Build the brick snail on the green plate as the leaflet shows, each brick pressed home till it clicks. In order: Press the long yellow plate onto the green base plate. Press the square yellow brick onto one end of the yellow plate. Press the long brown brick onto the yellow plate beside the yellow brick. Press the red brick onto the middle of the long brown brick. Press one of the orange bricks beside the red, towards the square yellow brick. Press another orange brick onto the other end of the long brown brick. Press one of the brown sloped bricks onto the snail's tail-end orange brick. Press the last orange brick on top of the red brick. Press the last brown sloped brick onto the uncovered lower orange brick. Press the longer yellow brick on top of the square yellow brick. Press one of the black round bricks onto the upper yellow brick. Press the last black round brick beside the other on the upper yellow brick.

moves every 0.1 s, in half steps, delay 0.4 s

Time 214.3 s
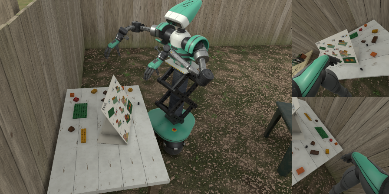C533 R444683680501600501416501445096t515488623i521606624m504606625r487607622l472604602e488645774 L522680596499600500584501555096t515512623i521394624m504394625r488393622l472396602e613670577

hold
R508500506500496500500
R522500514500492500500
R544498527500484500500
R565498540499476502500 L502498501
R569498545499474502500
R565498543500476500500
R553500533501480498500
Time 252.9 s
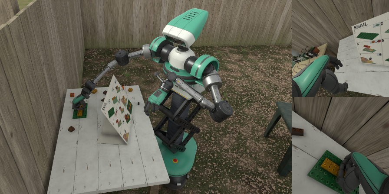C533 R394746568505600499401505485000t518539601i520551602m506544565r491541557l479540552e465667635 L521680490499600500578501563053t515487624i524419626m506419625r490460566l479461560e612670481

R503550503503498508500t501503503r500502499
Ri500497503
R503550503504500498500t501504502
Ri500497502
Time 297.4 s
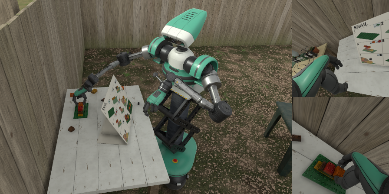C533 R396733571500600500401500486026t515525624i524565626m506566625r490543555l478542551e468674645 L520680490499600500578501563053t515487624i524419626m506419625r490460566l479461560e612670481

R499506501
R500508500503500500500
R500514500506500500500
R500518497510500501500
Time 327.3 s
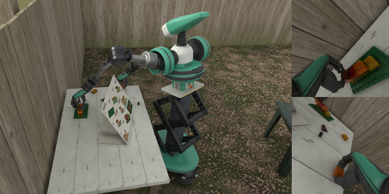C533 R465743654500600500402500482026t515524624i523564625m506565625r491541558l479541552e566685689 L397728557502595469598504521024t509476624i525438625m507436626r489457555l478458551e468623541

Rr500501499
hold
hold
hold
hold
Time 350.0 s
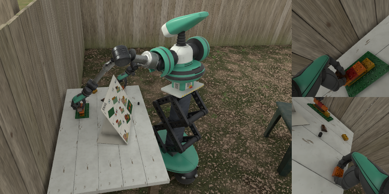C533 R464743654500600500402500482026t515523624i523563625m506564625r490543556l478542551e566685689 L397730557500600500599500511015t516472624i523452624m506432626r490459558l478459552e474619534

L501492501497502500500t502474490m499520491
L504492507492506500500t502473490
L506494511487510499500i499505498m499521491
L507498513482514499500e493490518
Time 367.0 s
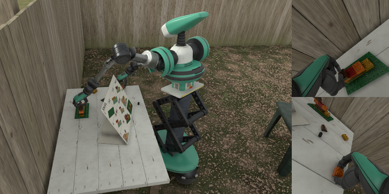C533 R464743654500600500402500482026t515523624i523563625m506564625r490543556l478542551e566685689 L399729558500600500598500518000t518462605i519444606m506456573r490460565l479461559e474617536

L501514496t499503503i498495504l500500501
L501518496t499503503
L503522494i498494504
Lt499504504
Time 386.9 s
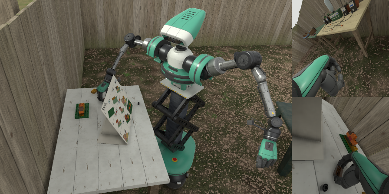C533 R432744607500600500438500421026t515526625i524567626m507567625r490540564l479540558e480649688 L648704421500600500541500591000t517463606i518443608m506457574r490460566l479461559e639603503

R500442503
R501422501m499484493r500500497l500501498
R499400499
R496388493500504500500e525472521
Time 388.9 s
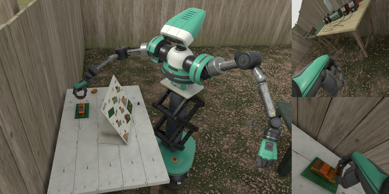C533 R398722574501600500402501482025t515526625i524566626m506567625r490543556l478542551e464666652 L648704421500600500541500591000t517463606i518443608m506457574r490460566l479461559e639603503

hold
hold
hold
hold
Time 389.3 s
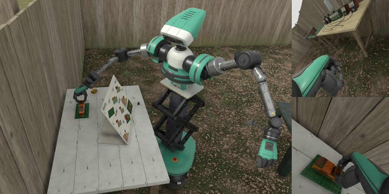C533 R398728574500600500402500482025t515526625i524566626m506567625r490543556l478542551e464668652 L648704421500600500541500591000t517463606i518443608m506457574r490460566l479461559e639603503

hold
R501500493500502500500
R502502486499506499500
R502506486
R501506493
R499506499
R499506499
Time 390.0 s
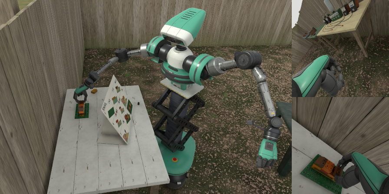C533 R398729573500600500402500482025t515526625i524566626m506567625r490543556l478542551e464668650 L648704422500600500541500591000t517463606i518443608m506457574r490460566l479461559e639603503

R497506500
R497506500
R500508500
R501510499
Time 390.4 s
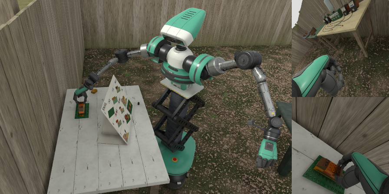C533 R398730571501600499401500484025t515526625i524566626m506567625r490543556l478542551e464669649 L648704421500600500541500591000t517463606i518443608m506457574r490460566l479461559e639603503

R501514499501500501500
R501516499504500501500
R501520499506500500500
R503524497507500498500
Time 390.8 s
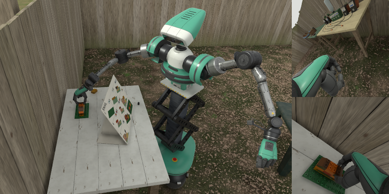C533 R397731571500600499401500484025t515526625i524566626m506567625r490543556l478542551e464669649 L648704421500600500541500591000t517463606i518443608m506457574r490460566l479461559e639603503

hold
hold
hold
R503522500499500499500t506538484i497481493m500482493
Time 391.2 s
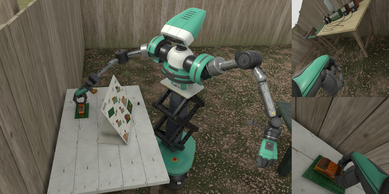C533 R397732571499600502401499484025t514526624i524566625m506566625r490543556l478542551e464670647 L648704422500600500541500591000t517463606i518443608m506457574r490460566l479461559e639603503

R501526501496500499500t506539483i497480492
Rt505539483i497481493m499481492
hold
R501526499
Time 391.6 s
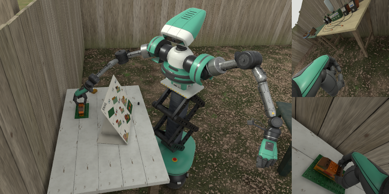C533 R397732571499600502401499485025t514526624i524566625m506566625r490543556l478542551e464670647 L648704422500600500541500591000t517463606i518443608m506457574r490460566l479461559e639603503

hold
hold
R501518501t503521494i499490497m500490497
R501512501t500499500i500499500m500499500
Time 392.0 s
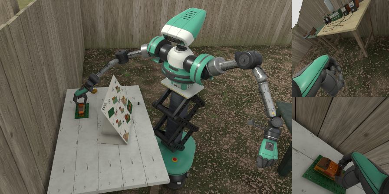C533 R397732571499600500401499485025t513526624i523566625m505566625r490543556l478542551e464670648 L648704422500600500541500591000t517463606i518443608m506457574r490460566l479461559e639603503

R500508500i500501500m500501500
R501500501t500499500i500502500m500501500
R501482501t500499500i500502500m500502500
R502462507500502500500t500498500i500502500m500502500
R507452531500508500500t501492500i500508500m500508500r500498504l501498502e498474531
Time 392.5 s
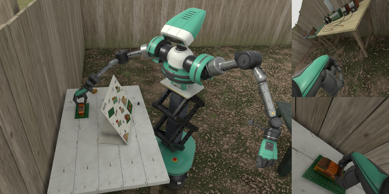C533 R397732571499600501401499484029t513523624i523567625m505567625r490543556l478542551e464670648 L648704421500600500541500591000t517463606i518443608m506457574r490460566l479461559e639603503

R512458561499516499500t502489500i501513500m501512500r500499503l500499503e503470555
R514482593499524499500t502491500i501510500m501510500r500498507l501498506
R516506614499530499500t501496500r500500504l500500504
R516520623500534500500r500500504l500499502
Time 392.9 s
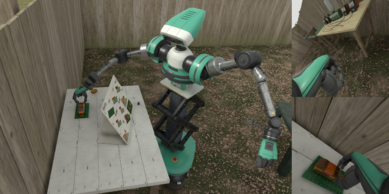C533 R398726573499600501401500487035t513521624i523571625m505571625r490543556l478542551e464667651 L648704421500600500541500591000t517463606i518443608m506457574r490460566l479461559e639603504

R519522623501534499500r500500502l500500502
R519524620500532497500r500500502
R517524618499532499500r500500502
R516524611500530500500l500500501
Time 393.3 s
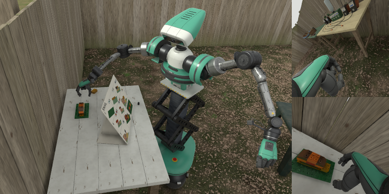C533 R401725595499600500400499507053t515513624i524580625m506581625r490541563l478540557e468662667 L648704422500600500541500591000t517463606i518443608m506457574r490460566l479461559e639603503

R516522600501528499500r500499501
R512524580501522499500l500500501
R509524561500516500500r500499501
R505524538500510500500
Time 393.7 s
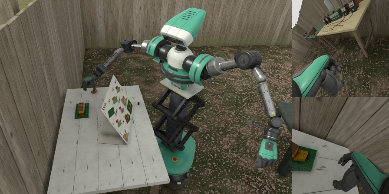C533 R405730620499600500405500530053t515513624i524580625m506581625r490541565l478540558e475655681 L648704421500600500541500591000t517463606i518443608m506457574r490460566l479461559e639603503

R503522520l501499501
R502514507501502499500
hold
hold
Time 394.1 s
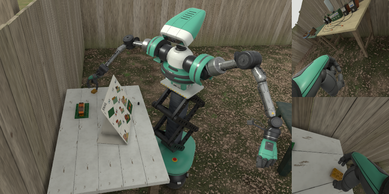C533 R407735634500600500409500542053t515513624i524580625m506581625r490540566l478540559e478652685 L648704422500600500541500591000t517463606i518443608m506457574r490460566l479461559e639603503

hold
hold
R499506499t500505500i500495500m500495500
R499514499
R500522497t500505500i500495500m500495500
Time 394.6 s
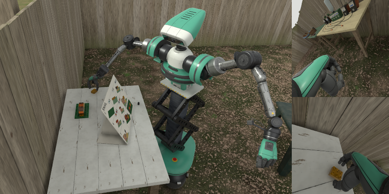C533 R407737635500600500410500543053t515513624i524580625m506581625r490540566l479539560e478652685 L648704421500600500541500591000t517463606i518443608m506457574r490460566l479461559e639603503

R501524499t500504500i500495500m500495500
R500520500t500504500i500495500m500495500
R500514500t500504500i500495500m500495500
R500508500t500504500i500495500m500495500
Rt500504500i500495500m500495500
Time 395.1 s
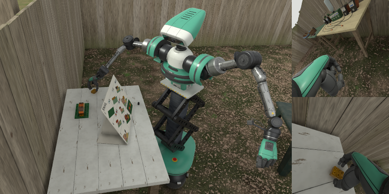C533 R407740634500600500410500543043t515517624i524575625m506576625r490540566l479539560e477654684 L648704421500600500541500591000t517463606i518443608m506457574r490460566l479461559e639603503

Rt500505500i500495500m500495500
Rt500505500i500495500m500495500
Rt500506499i500498499m500498499
Rt501517496i499493498m500493497r500500497l500500498
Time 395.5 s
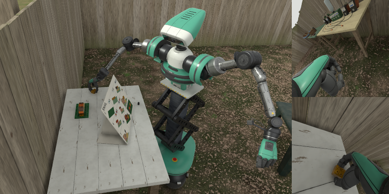C533 R407743634500600500410500543032t515522625i524569625m506569625r490540566l479539560e477655683 L648704421500600500541500591000t517463606i518443608m506457574r490460566l479461559e639603503

Rt503529490i498487495m499488494
Rt503531489i498485495m499486494r500500497l501500497
R500496500t503531489i498483495m499484494r500500497l501501497
R500484500r500500497
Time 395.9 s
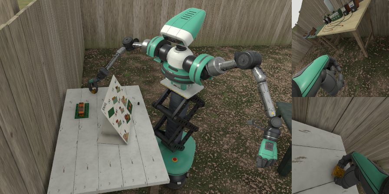C533 R407743634500600500410500543028t515524625i524566625m506567625r490540566l479539560e477655683 L648704421500600500541500591000t517463606i518443608m506457574r490460566l479461559e639603503

R497468494499498501500r500500497l500500498
R494454472499490501500r500500497l500500498
R487448444500480500500
R482458411501470499500r500501497l500501498
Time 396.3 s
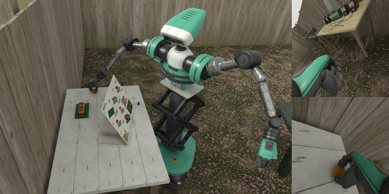C533 R407742634500600500410500543026t515525624i524566625m506566625r490540562l479540556e477655684 L648704421500600500541500591000t517463606i518443608m506457574r490460566l479461559e639603503

R476470389500462500500e470528456
R473478378500458500500
R471480376500456500500m500485494r499501499l500501498
R476484383500458500500
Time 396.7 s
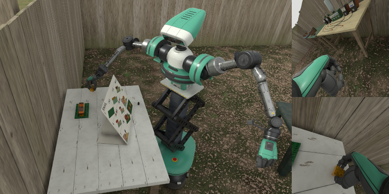C533 R405732623500600500405500531026t515525625i524566625m506566625r491540559l479540554e475655682 L648704422500600500541500591000t517463606i518443608m506457574r490460566l479461559e639603503

R479490394500464503500
R481500413499470501500r500501499l500501499
R485512434499476501500
R490520461499486501500
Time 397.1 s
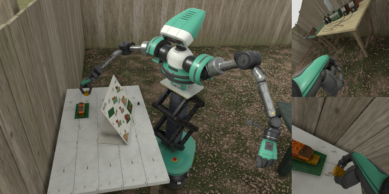C533 R399728598501600501400501500026t515525625i524565625m506566625r490541557l478541551e468662669 L648704421500600500541500591000t517463606i518443608m506457574r490460566l479461559e639603503

R497522483
R500514497500498500500
hold
hold
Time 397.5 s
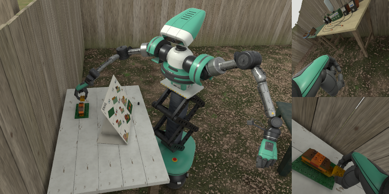C533 R396730583500600500402500482026t515525625i524565625m507566625r490542556l478542551e465667658 L648704421500600500541500591000t517463606i518443608m506457574r490460566l479461559e639603503

hold
hold
hold
hold
R501502493500504500500
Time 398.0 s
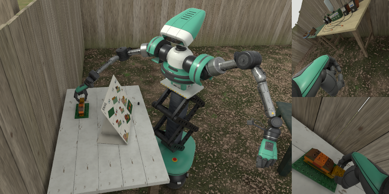C533 R396732583500600500402500481026t515525625i524565625m507566625r490542556l478542551e465667658 L648704421500600500541500591000t517463606i518443608m506457574r490460566l479461559e639603503

R500504486499506499500
R500506486
R500506492500504500500
R500506497
R500506500
R499506501
R497506500t504531488r500501500
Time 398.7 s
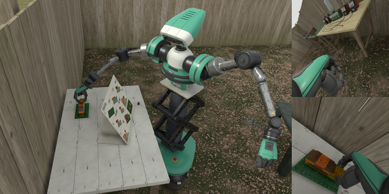C533 R396733580501600500401501484026t515525625i524565625m507566625r490542556l478542551e465669655 L648704421500600500541500591000t517463606i518443608m506457574r490460566l479461559e639603503

R497506500
R500510500
R501514501
R501516501
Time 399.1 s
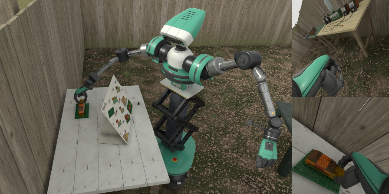C533 R395734580501600500401501485026t515525625i524565625m507566625r490542556l478542551e465669654 L648704421500600500541500591000t517463606i518443608m506457574r490460566l479461559e639603503

R500520500
R500522500
hold
hold
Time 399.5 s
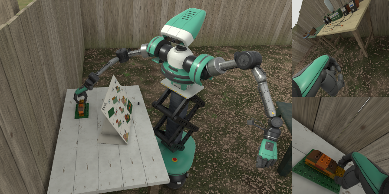C533 R395735580500600500401500485025t515525624i524565625m507566625r490543556l478542551e465670654 L648704422500600500541500591000t517463606i518443608m506457574r490460566l479461559e639603503

hold
R501512501t504524493i498489497m499489496
R501508501t501509498i499496499m500496499e499494501
R501504501t500499500i500501500m500501500
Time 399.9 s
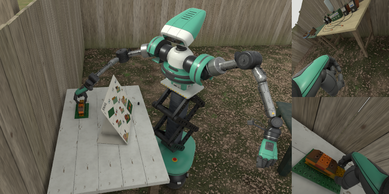C533 R395736580500600499401500485025t515525624i524565625m507566625r490543556l478542551e465670654 L648704422500600500541500591000t517463606i518443608m506457574r490460566l479461559e639603503

R501500501t500499500
R501484501t500498500i500502500m500502500
R500466500t500498500i500502500m500502500
R500448500499500501500t500495500i500506500m500505500r500499501l500499501
R500444500t500491500i500511500m500511500r500500503
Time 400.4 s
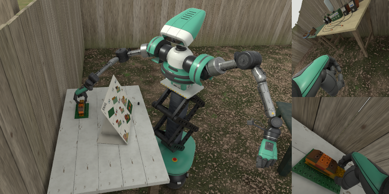C533 R395736580501600500401501485029t515523624i524567625m507568625r490543556l478542551e465669654 L648704421500600500541500591000t517463606i518443608m506457574r490460566l479461559e639603503

R500456500t500493500i500510500r500499504l501498505
R499470501r500497504l501499504
R499484501500500500500r500498506l501499506
Rl500499504
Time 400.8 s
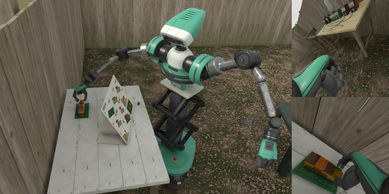C533 R395727580500600499401500485040t515518624i524573626m507573625r490542557l478541551e465666656 L648704421500600500541500591000t517463606i518443608m506457574r490460566l479461559e639603504

Rl500499504
Rr500500502l500500502
hold
Rt501498501i499504501m499495498
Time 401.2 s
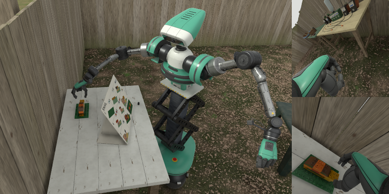C533 R395722580500600499401500485050t515514624i524579625m507579625r490540564l479540558e464665657 L648704421500600500541500591000t517463606i518443608m506457574r490460566l479461559e639603504

Rt500490501i496513501m498482489
Rt500481500i495519500m499470471
Rt500478498i493519498m500471458
Rt500483498i494514497m502485464
Rm501494479
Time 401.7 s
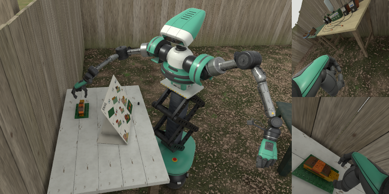C533 R395722580500600499401500485053t515511625i523584627m506572622r490540566l478539560e464665657 L648704421500600500541500591000t517463606i518443608m506457574r490460566l479461559e639603504

Rm500499492
Rm500499496
hold
hold
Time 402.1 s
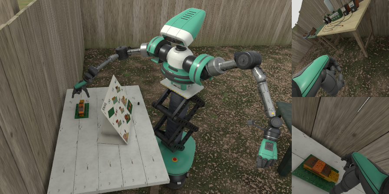C533 R395722580500600499401500485072t515488623i515605624m506545578r490540566l478539560e464665657 L648704421500600500541500591000t517463606i518443608m506457574r490460566l479461559e639603504

R502488507t500507502i500493502
R505478518501496501500t500513502i500487502
R511488549504490501500t500516501i500484501
R521508580507486501500i500488500
R530526605509480503500t500509499i500490499
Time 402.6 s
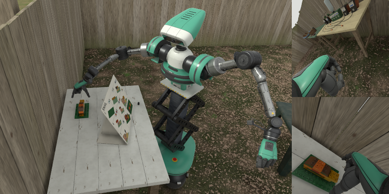C533 R395722581500600499401500485070t515489623i515604624m506544574r490540566l478539560e464665657 L648704421500600500541500591000t517463606i518443608m506457574r490460566l479461559e639603504

R539534614511474503500t500510500i500489500
R558530610513464504500t500514500i500488500
R579520597514456505500t500512500i500495500
R600504569513448507500i500495500
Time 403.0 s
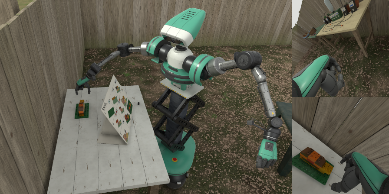C533 R399723596498600504403499476045t515505624i515586625m506544574r490540566l478539560e469660671 L648704421500600500541500591000t517463606i518443608m506457574r490460566l479461559e639603503

R613488541513444507500t500502500i500497500
R621474509512442508500t500498500i500499500e558436544
R621472488510442507500t501506499i501492499m500500499l500500499
R610496477507446507500t500501500i500499500m500500501l501500500
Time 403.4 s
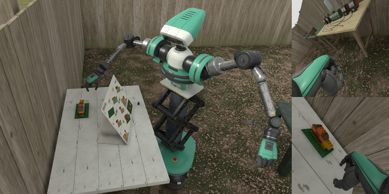C533 R415727616491599512415499447026t515519624i515576625m506544574r490540566l478539560e481646689 L648704422500600500541500591000t517463606i518443608m506457574r490460566l479461559e639603504

R593532478506454505500t501507499i501493499m500500499
R558558483503472503500t500498500i500503500m500500501
R525566491500488500500
R507554496i499504501
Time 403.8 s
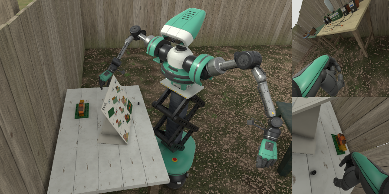C533 R439723616480597513443499418020t515522624i516571625m506544573r490540566l479539559e492634697 L648704421500600500541500591000t517463606i518443608m506457574r490460566l479461559e639603504

R501536499
R500516500500500500500
R500506500i500499500
hold
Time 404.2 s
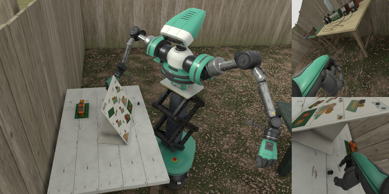C533 R447735613477597511455500411023t515521624i516573625m506544574r490540566l479539559e489638695 L648704421500600500541500591000t517463606i518443608m506457574r490460566l479461559e639603503

hold
hold
hold
hold
R497498500
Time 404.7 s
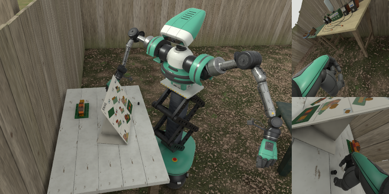C533 R447737613477597511455500411023t515520624i515573626m506544574r490540566l479539559e488640695 L648704421500600500541500591000t517463606i518443608m506457574r490460566l479461559e639603504

hold
R500498500
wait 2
R501506501t500502501i500497500
R501514501t500504501i500494500
R501520501t500504500
R501522501t500506500i500494500
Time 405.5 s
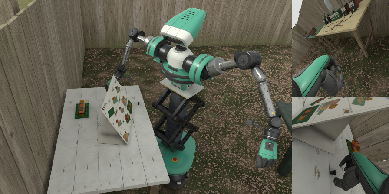C533 R446737613477597511455500411023t515520624i515573626m506544574r490540566l479539559e488640695 L648704421500600500541500591000t517463606i518443608m506457574r490460566l479461559e639603503

R501520501t500505500i500494500
R500514500t500504500i500494500
Rt500505500i500494500
R500502500t500505500i501494500
